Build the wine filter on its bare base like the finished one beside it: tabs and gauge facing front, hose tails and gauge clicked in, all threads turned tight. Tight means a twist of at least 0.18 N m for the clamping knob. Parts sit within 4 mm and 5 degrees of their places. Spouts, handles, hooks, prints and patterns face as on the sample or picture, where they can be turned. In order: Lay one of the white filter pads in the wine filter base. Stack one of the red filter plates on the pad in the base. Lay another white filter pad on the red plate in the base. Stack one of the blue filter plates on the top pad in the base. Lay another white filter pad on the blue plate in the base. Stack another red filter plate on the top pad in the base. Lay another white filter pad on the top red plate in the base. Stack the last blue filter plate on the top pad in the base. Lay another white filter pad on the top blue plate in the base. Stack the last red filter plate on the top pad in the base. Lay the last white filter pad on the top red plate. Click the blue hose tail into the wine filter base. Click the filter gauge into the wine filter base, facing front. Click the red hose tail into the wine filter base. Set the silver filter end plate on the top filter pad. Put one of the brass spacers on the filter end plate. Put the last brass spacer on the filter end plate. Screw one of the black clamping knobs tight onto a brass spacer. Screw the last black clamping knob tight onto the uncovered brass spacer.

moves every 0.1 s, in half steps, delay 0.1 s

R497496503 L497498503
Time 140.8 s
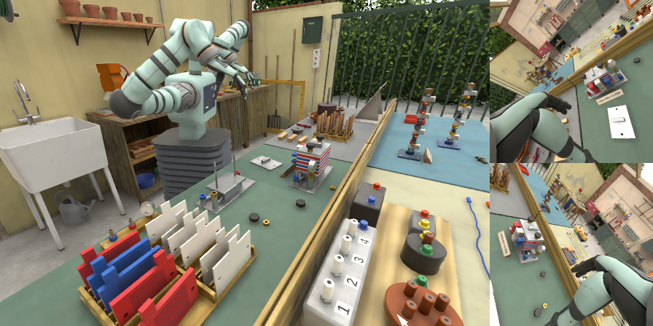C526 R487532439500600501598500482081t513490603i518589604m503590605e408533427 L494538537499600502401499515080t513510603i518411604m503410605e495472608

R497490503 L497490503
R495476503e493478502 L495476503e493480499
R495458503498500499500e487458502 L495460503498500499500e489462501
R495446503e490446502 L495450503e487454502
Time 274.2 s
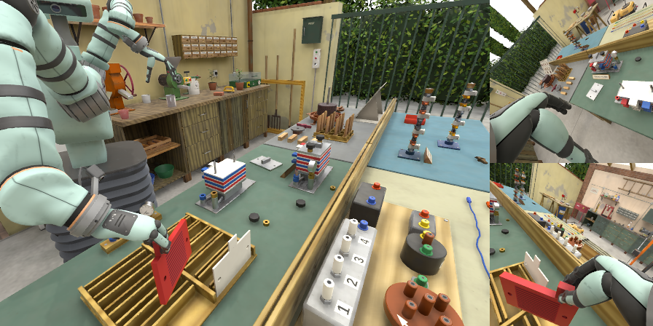C526 R461578335510593534599495486006t512530606i522548607m504550608e409477352 L419521480498600501415499447080t513510603i518411604m503410605e370455533

R525480607480458493500
R523484609478458492500
R521488609477460493500e481496497
R521490609474460494500
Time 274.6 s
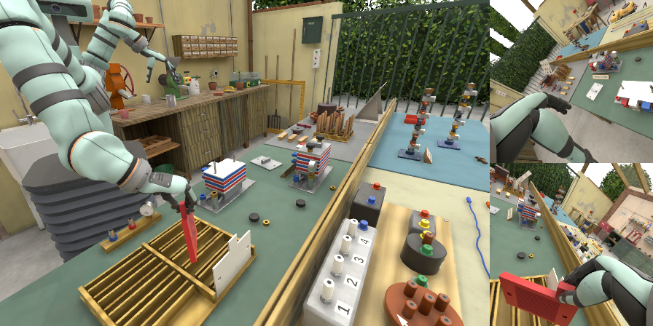C526 R467575357505598521598491518006t512530606i522548607m504550608e404473354 L420521480498600501415499447080t513510603i518411604m503410605e370455533

R519494610470462493500
R514498611467464496500e476560448
R510500613463464497500e503574447
R510502613459466496500
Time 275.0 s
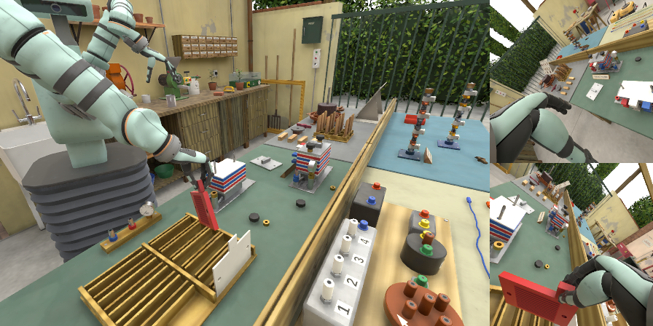C526 R471574378506600501590494544006t512530606i522548607m504550608e400480348 L420521481498600501415499447080t513510603i518411604m503410605e370455533

R511502611453470497500
R510504613449470501500
R507508610446472505500
R500510605444474508500
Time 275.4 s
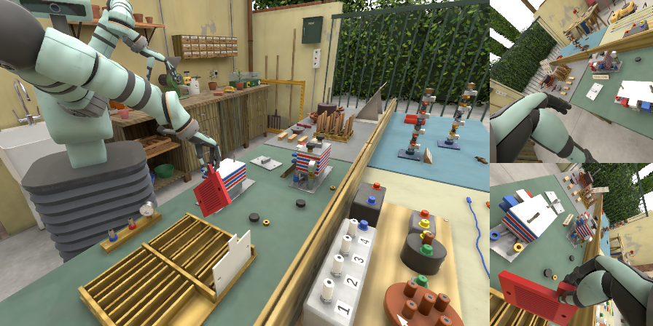C526 R474576405509593464574517565006t512530606i522548607m504550608e429498348 L420521480498600501415499447080t513510603i518411604m503410605e370455533

R497510600443474509500
R495510595443474512500e638580632
R491510592442476516500e612554652
R488510589442476519500e586528662
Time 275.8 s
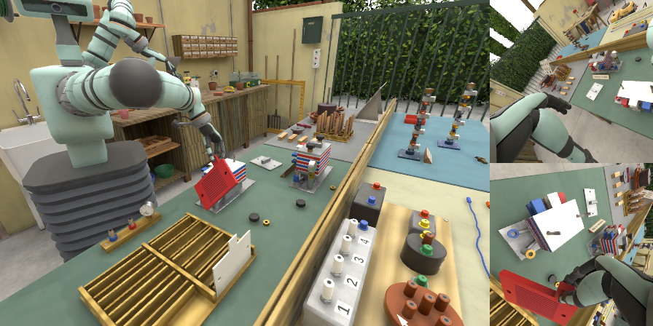C526 R474578425512571431558552563006t512530606i522548607m504550608e459515375 L420521480498600501415499447080t513510603i518411604m503410605e370454533

R487512586444476520500e560512668
R487512583444476523500
R485510579447476526500
R482512577450474528500
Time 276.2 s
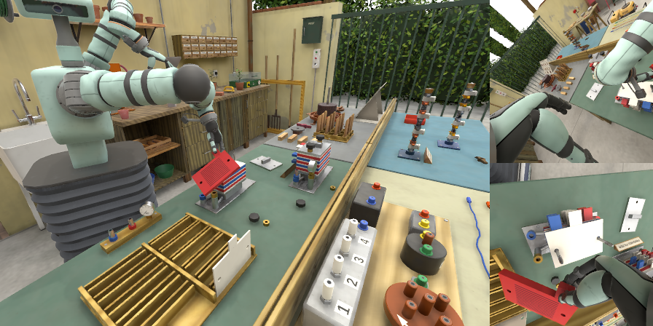C526 R472581443517538409537583541006t512530606i522547607m504550608e468517411 L420521481498600501415499447080t513510603i518411604m503410605e370455533

R483510580453472531500
R482508584453472531500e467514642
R485506589457472529500e450506643
R489502590464472524500e440508627
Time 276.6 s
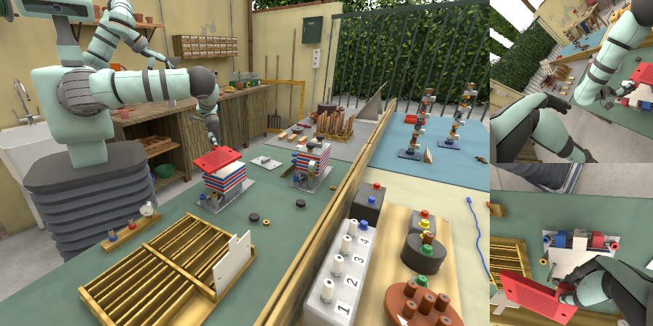C526 R469582461531508405509599511006t512530606i522547607m504550608e461519442 L420521480498600501415499447080t513510603i518411604m503410605e370455533

R493498570476478516500e451514587
R497496544488486508500
R499498517496492505500
R499498502
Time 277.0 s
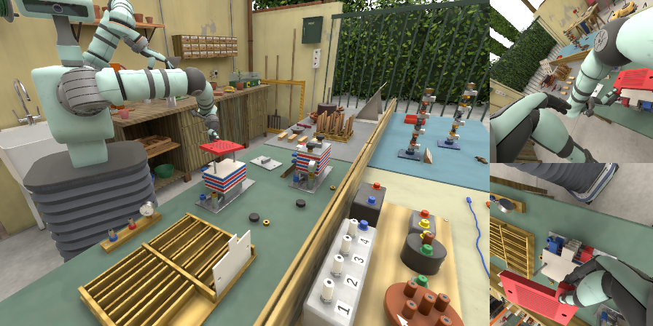C526 R469582475543497410498600496006t512530606i522547607m504550608e454521455 L419521481498600501415499447080t513510603i518411604m503410605e370455533

hold
hold
hold
hold
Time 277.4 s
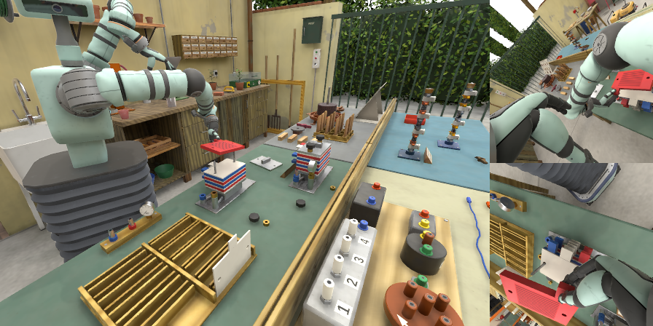C526 R469583475544498410497600496006t512530606i522547607m504550608e454522455 L420521481498600501415499447080t513510603i518411604m503410605e370455533

hold
R498498496
hold
hold
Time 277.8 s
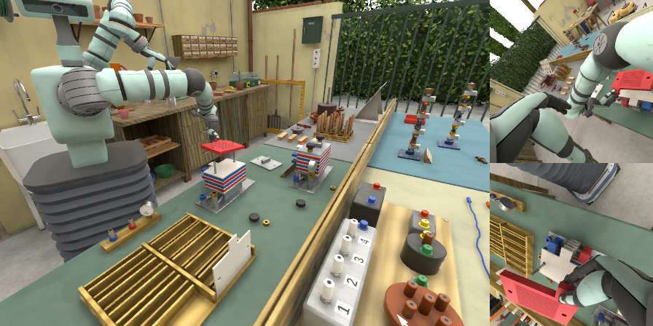C526 R469583475544498410497600496006t512530606i522547607m504550608e454522455 L420521481498600501415499447080t513510603i518411604m503410605e370455533

hold
R497510500507498488500
R497522503514496478500
R497524500514496478500
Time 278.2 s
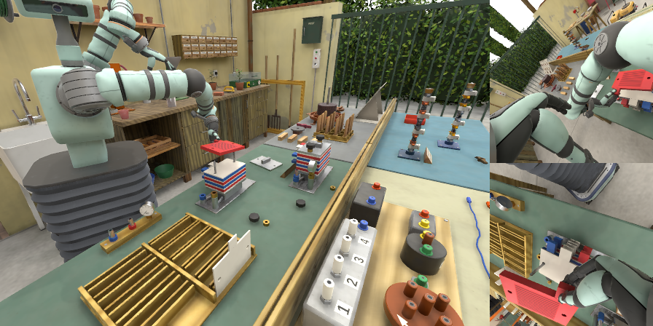C526 R469585475545498411503600500006t512530606i522547607m504550608e454523454 L420521481498600501415499447080t513510603i518411604m503410605e370455533

R497518500510496482500
R497508500505498491500
hold
hold
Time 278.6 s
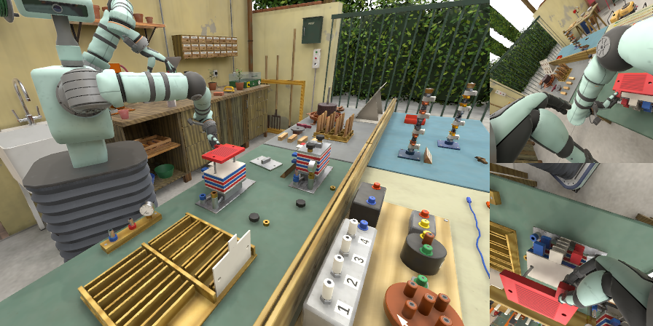C526 R469588475546499411513599506006t512530606i522547607m504550608e454524454 L420521481498600501415499447080t513510603i518411604m503410605e370455533

R498496499502498501500
R497498497502496501500
R497506497
R498516499
